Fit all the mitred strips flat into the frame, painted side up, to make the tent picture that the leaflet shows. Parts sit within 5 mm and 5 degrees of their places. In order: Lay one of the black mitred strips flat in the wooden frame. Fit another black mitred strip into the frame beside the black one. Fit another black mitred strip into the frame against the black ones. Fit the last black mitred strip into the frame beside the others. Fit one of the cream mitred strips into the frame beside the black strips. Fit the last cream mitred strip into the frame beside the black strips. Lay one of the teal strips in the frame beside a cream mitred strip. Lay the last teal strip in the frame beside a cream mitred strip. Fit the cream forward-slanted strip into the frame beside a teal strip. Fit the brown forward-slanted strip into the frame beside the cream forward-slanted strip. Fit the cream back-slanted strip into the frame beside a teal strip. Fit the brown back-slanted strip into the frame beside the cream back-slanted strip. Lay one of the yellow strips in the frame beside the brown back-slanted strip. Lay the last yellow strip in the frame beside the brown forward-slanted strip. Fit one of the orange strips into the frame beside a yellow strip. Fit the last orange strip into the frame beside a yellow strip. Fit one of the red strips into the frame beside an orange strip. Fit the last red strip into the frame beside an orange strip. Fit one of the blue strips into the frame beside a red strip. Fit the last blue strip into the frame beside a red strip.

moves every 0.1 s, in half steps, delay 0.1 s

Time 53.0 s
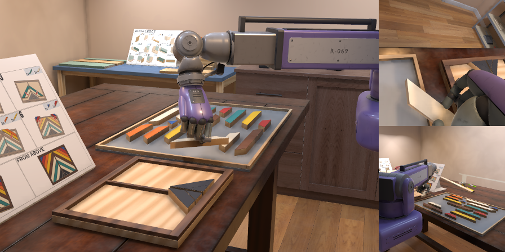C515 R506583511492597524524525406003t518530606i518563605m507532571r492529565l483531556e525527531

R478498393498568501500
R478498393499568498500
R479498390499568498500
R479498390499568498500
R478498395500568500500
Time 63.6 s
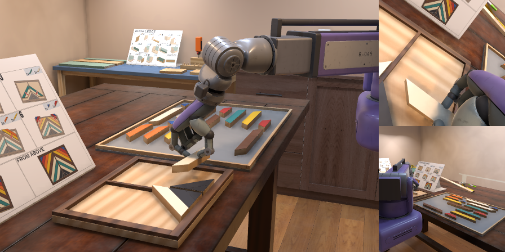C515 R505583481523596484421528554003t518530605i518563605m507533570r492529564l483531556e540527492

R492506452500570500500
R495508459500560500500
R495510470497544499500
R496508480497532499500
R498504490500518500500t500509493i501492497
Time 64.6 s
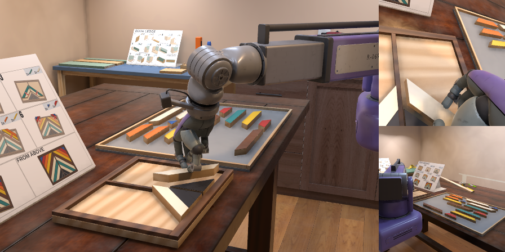C515 R502586469510596474463528588003t518530605i518564605m507533570r492529564l483531556e532529474

R503518501
R502514499
R503508497
R505504496
R505502496
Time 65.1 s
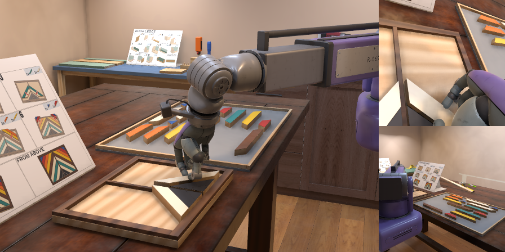C515 R503590468510596475463528589003t518530605i518564605m507533570r492529564l483531556e532533473

R503502497
hold
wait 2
Rt500504497i501496498
R504500499t500499500i500499500r501500500
Ri500501500r500499500
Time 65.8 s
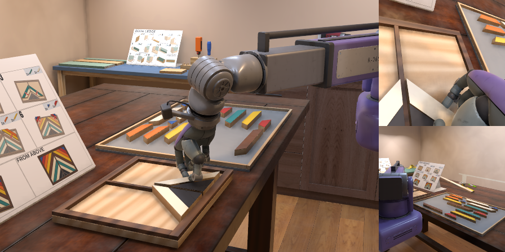C515 R503590468510596475463527589003t518530605i518564605m507533570r492529564l483531556e532533472

R503496501r499500500
R503488501t500498500i500501500r499500500
R503482501i500501500
R503474501t500495500i499505500m500500501
R501470504500502500500t499493501i498509500m500501508r500501506l500500505
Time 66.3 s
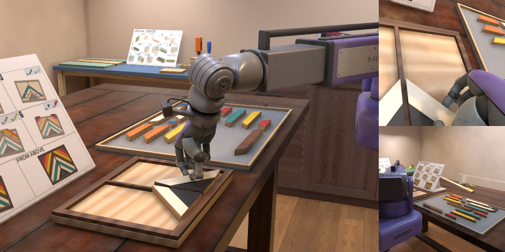C515 R503589467510596475463528589006t518528605i518567606m507533570r492528564l483531556e532532472

R504474520500506500500t499491502i499510500m500501511l500499507
R508482538500512500500t499494501m499502511r499503507l499501508
R514488563500522500500i500503499m499503508r499502507l500501505
R519490581500530500500m499502506r499501507l500501503
R522494607502538499500m500502504l500501502
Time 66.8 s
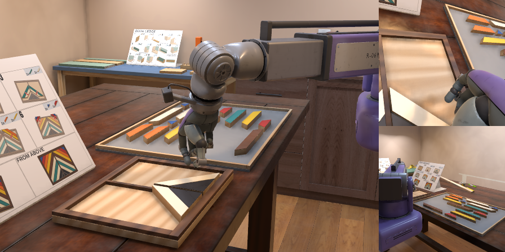C515 R505583474508596474470528591022t517519606i517577606m506535582r492531572l482531564e533528477

R526496623502542499500r500501503l500501506
R530498632502546499500
R531498634502548499500i500499500m500500501
R529498635504548499500
R529498635504548499500
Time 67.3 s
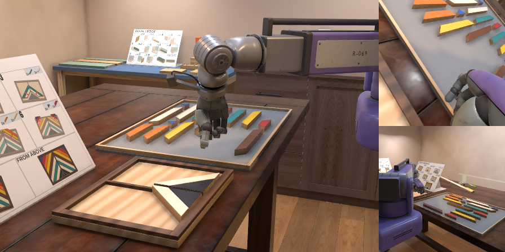C515 R511583504498596473506527596023t517519606i517577605m506536586r491532578l482532570e537527501

R529500635504548499500
R529500635504548499500
R528500633504548499500
R530498632504548499500
R529498635504548499500
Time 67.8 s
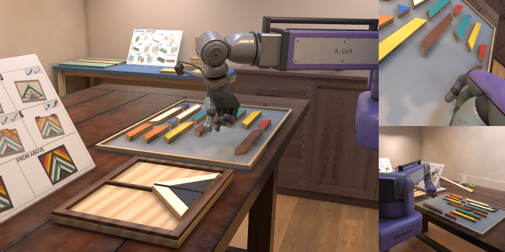C515 R517583534490597476540526588022t517519606i517577605m506536587r491532578l482532570e539527528

R529498635504548499500
R529500635504550499500
R528500633501548497500
R528500633501548497500
R527500635503548497500
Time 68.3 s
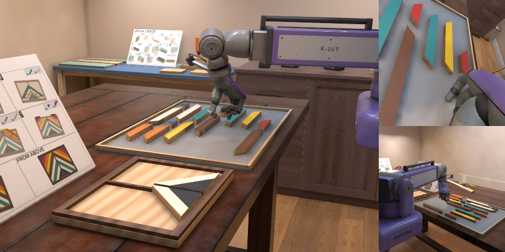C515 R524583567482597483573525564022t517519606i517577605m506536587r491532578l482532570e541528556

R527500635504548499500
R528498633504548499500
R528498633504548499500
R526498634501548497500
R526500634501548497500
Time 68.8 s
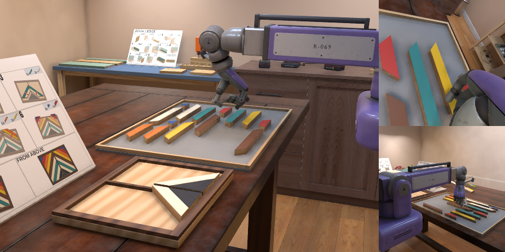C515 R532583603478597493594523525022t517519606i517577605m506536587r491532578l482532570e541528587

R527500635502548499500
R527500635504548499500
R525498632504548499500
R523498615502542499500
R521498597502534499500
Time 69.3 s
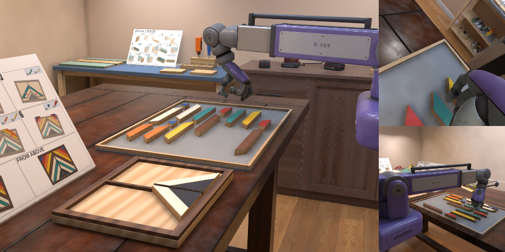C515 R539583636478598502596522485022t517519606i517577605m506536587r491532578l482532570e542528621

R516500573502526499500
R510500552501520497500
R507498529
hold
R503498501500500500500
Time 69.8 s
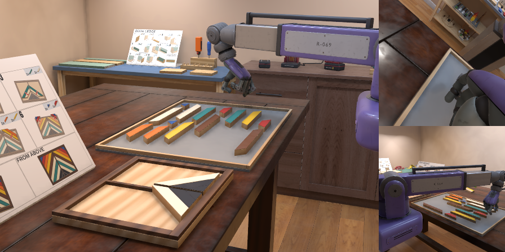C515 R542583654481598507591520465022t517519606i517577605m506536587r491532578l482532570e544528639

hold
hold
B499503500
B497514500
B494529500
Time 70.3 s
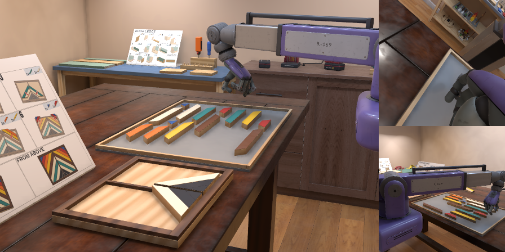C515 R543583653481598506591520465022t517519606i517577605m506536587r491532578l482532570e544528639

R499496492 B490543500
B488551500
B488555499
B488553499
B489548500
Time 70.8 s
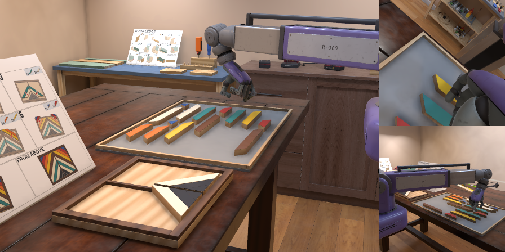C515 R540583631481598507591520465022t517519606i517577605m506536587r491532578l482532570e541528617

B492536500
B495522500
hold
hold
hold
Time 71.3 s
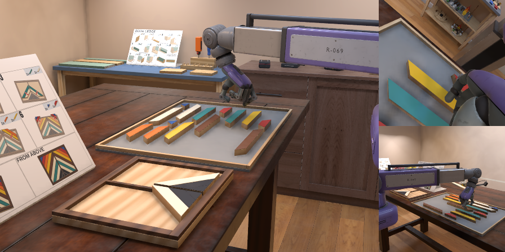C515 R538583615481598507591520465022t517519606i517577605m506536587r491532578l482532570e540528601

hold
hold
hold
hold
R500512500t500503499i500497500
R500524500t500504498i500495500
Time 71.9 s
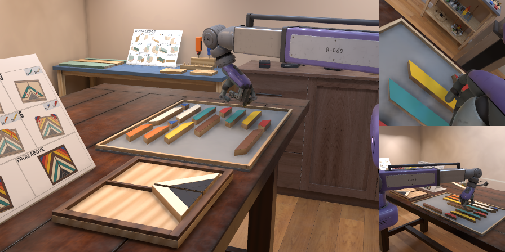C515 R538583615481598507591520465022t517519606i517577605m506536587r491532578l482532570e540528601

R500532500t500504498
R503534501t501504499i501495500
R503532501t501505500i501495500
R500528500
R500520500i500495500
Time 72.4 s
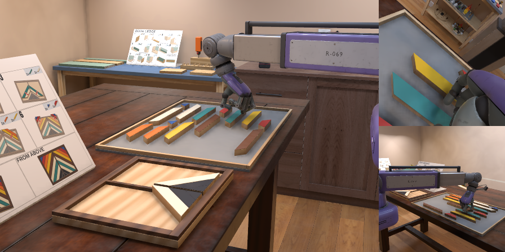C515 R538589615481598507591520465015t517524604i517571605m506536587r491532578l482532570e539534601

R502512499t500502500i500495500
R502506499t500502500i500495500
Rt500503500i501495499
Rt500499499i500499499
Rt500502498i500497498m500500499r500499498l500500499
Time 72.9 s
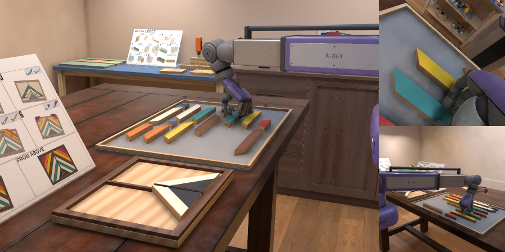C515 R538594615481598507591520465007t517528605i518564605m506536587r491532578l482532570e539537601

Rt500506497i501494497m500498496r500499496l501500497
R502496499t501508497i502492496l502499496
R502488499m500498496r500499496l502499496
R502480499t501509496i502491496m500498496r500499496l502499496
R500474500i501492497m500498496r500499496l501499496
